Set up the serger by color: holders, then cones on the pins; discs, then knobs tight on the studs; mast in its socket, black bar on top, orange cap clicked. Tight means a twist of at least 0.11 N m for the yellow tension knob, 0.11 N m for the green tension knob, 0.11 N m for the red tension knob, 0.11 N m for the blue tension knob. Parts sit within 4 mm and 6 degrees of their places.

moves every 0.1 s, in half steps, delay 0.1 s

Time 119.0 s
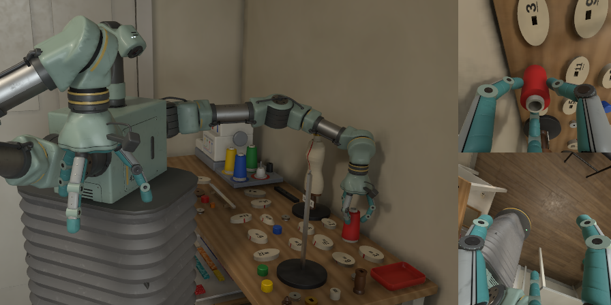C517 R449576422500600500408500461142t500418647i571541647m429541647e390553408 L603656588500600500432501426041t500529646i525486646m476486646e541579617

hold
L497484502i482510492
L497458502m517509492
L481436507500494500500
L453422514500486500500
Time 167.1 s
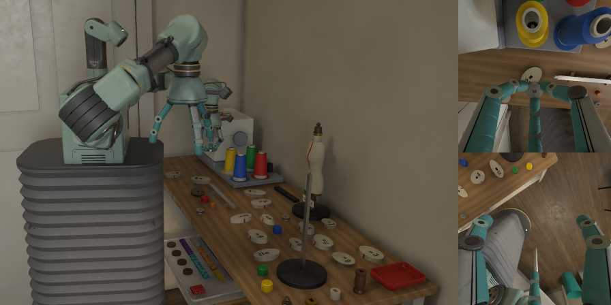C517 R479576514500600500439500421142t500418647i571541647m429541647e434553473 L487639711500600500584500446025t500519646i518490646m482490646e429575751

hold
hold
hold
hold
hold
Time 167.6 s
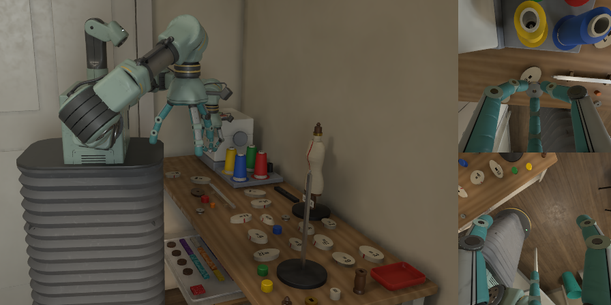C517 R479576514500600500439500421142t500418647i571541647m429541647e434553473 L487639711500600500584500446025t500519646i518490646m482490646e429575751

hold
hold
L498470501
L499440505500502500500
L501404513
L499384526500504500500
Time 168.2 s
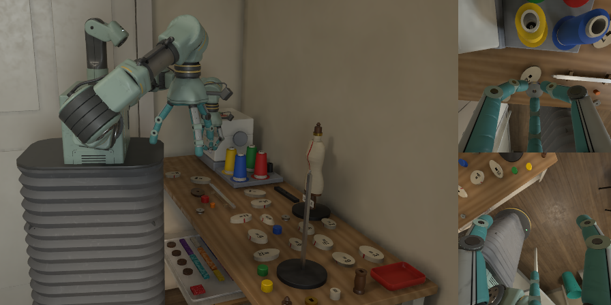C517 R479576514500600500439500421142t500418647i571541647m429541647e434553473 L487634712500600500584500446025t500519646i518490646m482490646e429573751

L501378548
L503386571500504500500
L506408595500504500500
L508432614500504500500
L509452628500504500500
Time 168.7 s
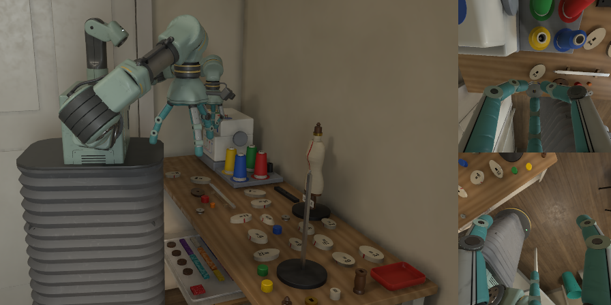C517 R479576514500600500439500421142t500418647i571541647m429541647e434553473 L488613723500600500583500444025t500519646i518490646m482490646e424566751

L510466637500504500500
L511470638500504500500
L511474638500504500500
L511474638
L510474637502504499500
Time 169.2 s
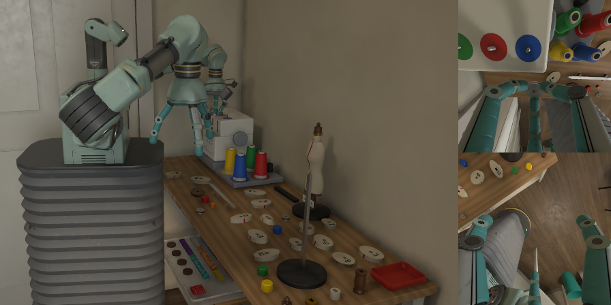C517 R479576514500600500439500421142t500418647i571541647m429541647e434553473 L490607749500600499581499442025t500519646i518490646m482490646e422563752

L510476637
L509484635502504499500
L508500614502504499500
L505514590
L502518555
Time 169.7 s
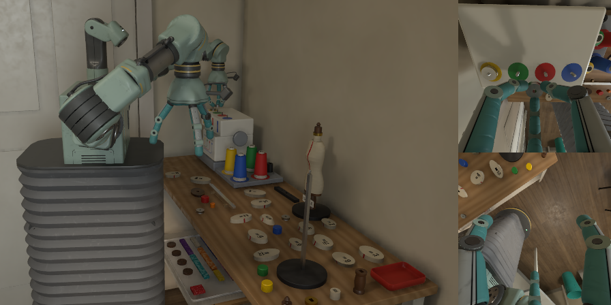C517 R479576514500600500439500421142t500418647i571541647m429541647e434553473 L492605774500600499580499440025t500519646i518490646m482490646e429560749

hold
hold
hold
hold
hold
hold
